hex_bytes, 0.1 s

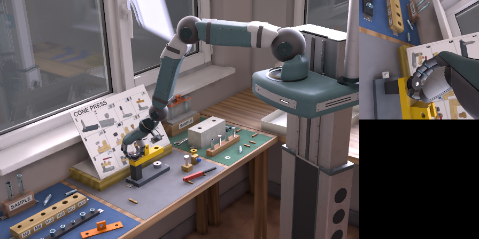R -229 939 1859, 1 96 27, -100 0 2, 28, tips 15 26 125, 24 68 126, 7 69 125. Base. Camera 1070, -2 39 92, 100 5 0

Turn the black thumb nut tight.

7FA80880280F824857E04800800800800800800800800800800800800
